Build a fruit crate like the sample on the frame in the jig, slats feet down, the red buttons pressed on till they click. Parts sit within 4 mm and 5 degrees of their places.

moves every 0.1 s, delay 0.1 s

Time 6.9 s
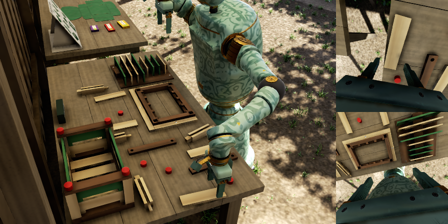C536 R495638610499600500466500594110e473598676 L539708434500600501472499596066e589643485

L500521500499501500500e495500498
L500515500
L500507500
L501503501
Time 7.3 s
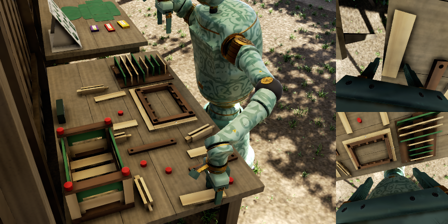C536 R495638610499600500466500594110e473598676 L538718434500600500473500596066e587644485

hold
hold
L500500500500500500460
L500500500500500500460
L500500500500500500460
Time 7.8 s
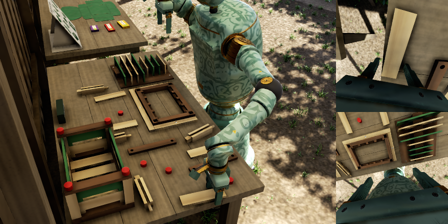C536 R495638610499600500466500594110e473598676 L538718434500600500473500596066e587644485

L501500500500500500460
L500498500
L500490500
L498481500
L491476504500503500500
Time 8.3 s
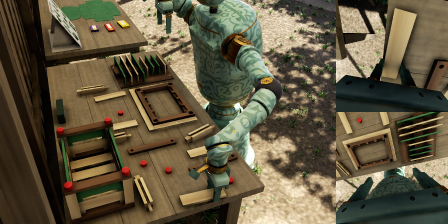C536 R495638609499600500466500594110e473598676 L538717434500600500473500596041e587644485

L482477509500508500500
L479482518500513500500
L481488524500516500500
L484492526501518500500
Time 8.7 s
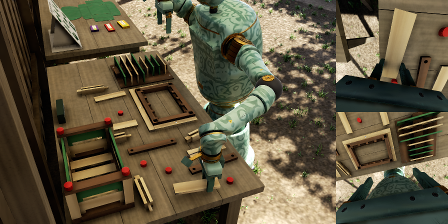C536 R495638610499600500466500594110e473598676 L533708437500600500481500598041e587642485

L486494525501519500500
L488496524500519500500
L489496525500519500500
L489496525501519501500
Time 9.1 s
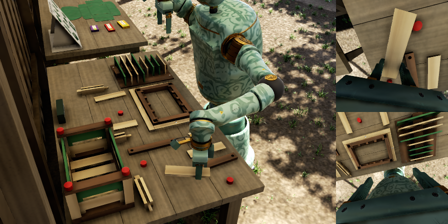C536 R495638610499600500466500594110e473598676 L526705449500600500512500599041e588642485

L489496525501519501500
L490497525500518500500
L490497526500518500500
L490497526501519500500
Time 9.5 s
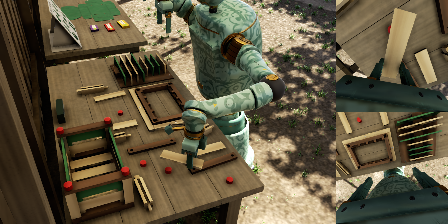C536 R495638610499600500466500594110e473598676 L521704460500600500539500592041e589642485

L490497526501519500500
L490498526500519500500
L490498525500519500500
L491497525500519500500
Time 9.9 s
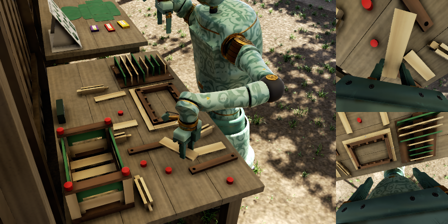C536 R495638610499600500466500594110e473598676 L517703471500600500564500577041e588642485

L491497526500518500500
L491498526500518500500e492495499
L491498526501519500500e491494499
L491498526501519500500e491496500
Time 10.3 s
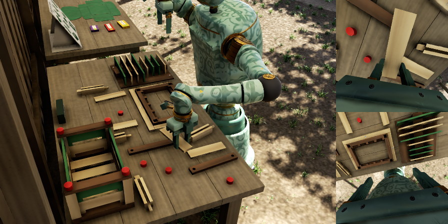C536 R495638610499600500466500594110e473598676 L513702483500600500583500556041e585641485

L491498526500518500500e490496499
L491498526500519500500
L491498526500519500500
L491498527501519500500
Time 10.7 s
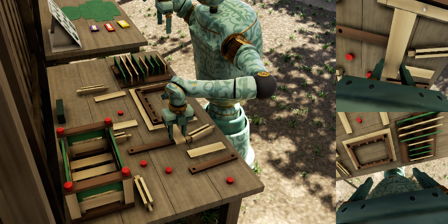C536 R495638610499600500466500594110e473598676 L509701494500600500595500530041e580639485

L492499526501519500500
L492499526500519500500
L492499526500518501500
L492499526500518500500
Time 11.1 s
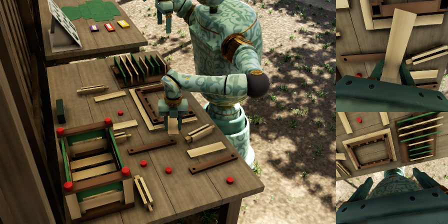C536 R495638610499600500466500594110e473598676 L505701505500600500600500501041e574637485

L492499526500519500500
L491499527501519500500
L492499527501519500500
L492499527500518500500
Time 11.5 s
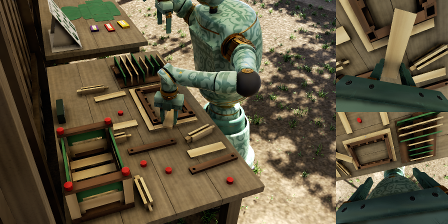C536 R495638610499600500466500594110e473598676 L501701517500600500596500473041e566636485

L492499526500518500500e481494504
L492500527500519500500
L492500526500519500500
L493500526501519500500
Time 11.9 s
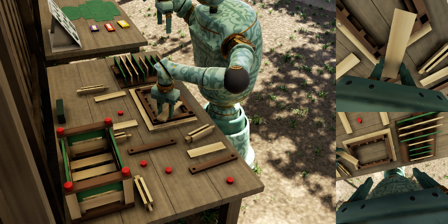C536 R495638610499600500466500594110e473598676 L498701528501600500585499447041e557634488

L493500526501519500500
L492500527500519500500
L492501527500518500500
L492502528500518500500
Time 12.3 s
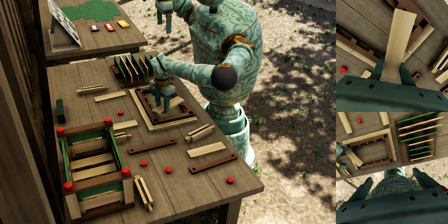C536 R495638610499600500466500594110e473598676 L495701539501600500567499425041e547634491

L492503528501518500500
L491505532501517500500
L490507535500514501500
L492511528500509501500
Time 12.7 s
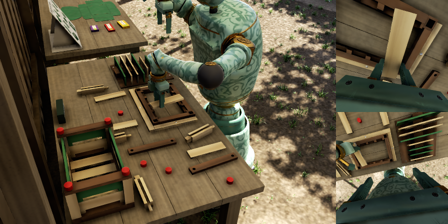C536 R495638610499600500466500594110e473598676 L491703552501600501544500410041e536635497

L495513516500504500500
L498512506
L500508501
L501504500
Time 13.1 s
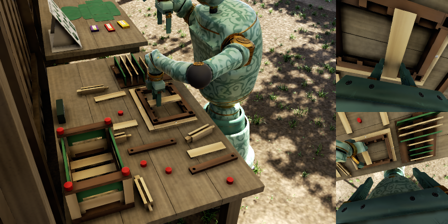C536 R495638610499600500466500594110e473598676 L488708560501600500536500407041e528639502

hold
hold
hold
L501499502500501503500
L502500503499502505500
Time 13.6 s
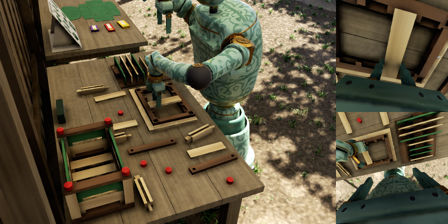C536 R495638610499600500466500594110e473598676 L489709560501600500536500407041e528640502

L502502502498502505500
L501504501499501504500
L503504501
L505503501500500500500
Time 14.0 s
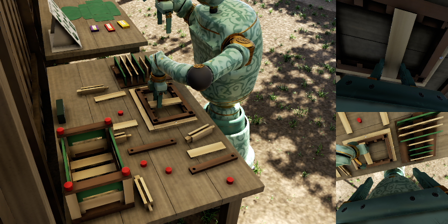C536 R495638610499600500466500594110e473598676 L489710561494600499534501406041e529640501

L504504501500500498500e498498502
L501506501501500496500
L499507500502500496500
L498506499502500496500
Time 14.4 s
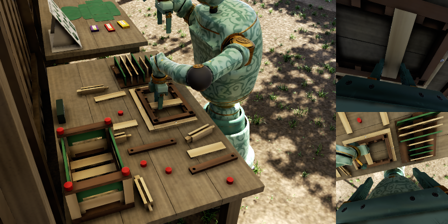C536 R495638610499600500466500594110e473598676 L490712561497600499534500406041e529641501

L498503499
hold
hold
hold
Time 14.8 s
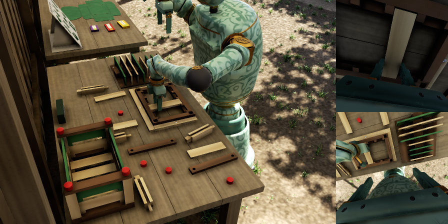C536 R495638610499600500466500594110e473598676 L490714561500600501534501406041e528642502

L500501500500500500510
L500501500500500500507
hold
hold
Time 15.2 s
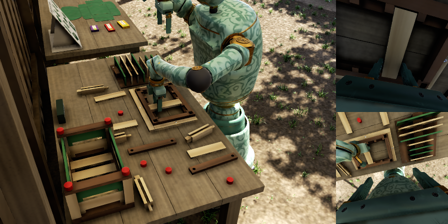C536 R495638610499600500466500594110e473598676 L489715561501600501534501406048e528642502

L500494501
L500486501
L499482496500500500518
L498483487
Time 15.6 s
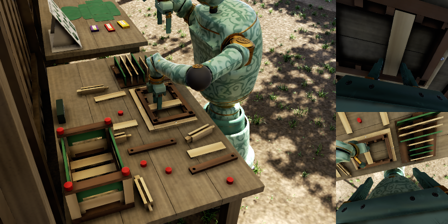C536 R495638610499600500466500594110e473598676 L489712561500600501534501406048e528641502

L498486475
L500490462
L505492453
L509493450
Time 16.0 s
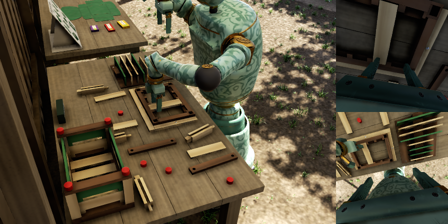C536 R495638610499600500466500594110e473598676 L489706548500600501534501406066e536638497

L514494450499499500500
L517495451
L520495452
L522496453
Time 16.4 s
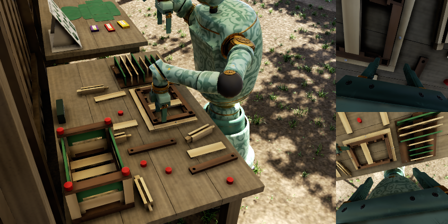C536 R495638610499600500466500594110e473598676 L494703527500600501535501406066e553639488

L525496454
L527496455
L529497457
L531498458
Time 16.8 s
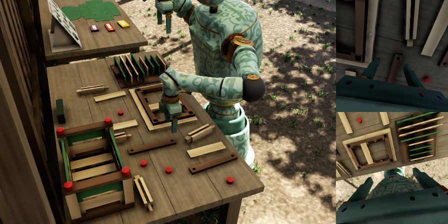C536 R495638610499600500466500594110e473598676 L505701506500600501535501406066e572641484

L534498461
L538498464
L539500472500499500500
L537503482
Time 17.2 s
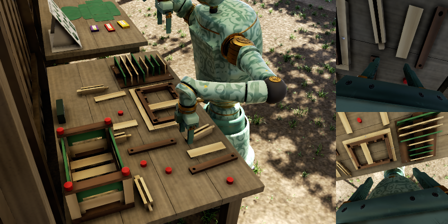C536 R495638610499600500466500594110e473598676 L520701490499600501535501406066e590644485

L528508492500500499500
L515512499
L506512501
L501509501
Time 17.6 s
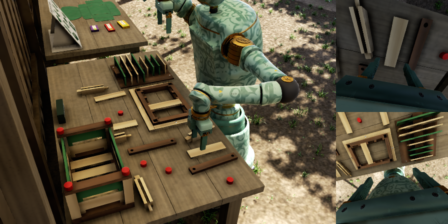C536 R495638610499600500466500594110e473598676 L530705487500600501535501406066e602645488

L500505501
hold
hold
hold
L499510500
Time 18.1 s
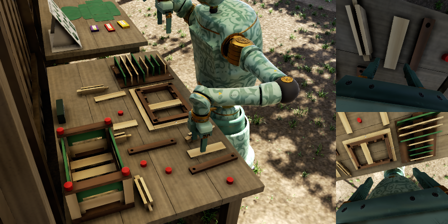C536 R495638610499600500466500594110e473598676 L530707487500600501535501406066e602645488

L499520501
L500523501
L500520500
L500514500
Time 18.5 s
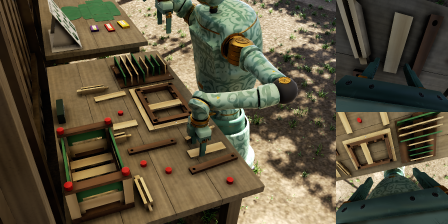C536 R495638610499600500466500594110e473598676 L529712487500600501535501406066e601646488

L500508500
L500504501
hold
hold
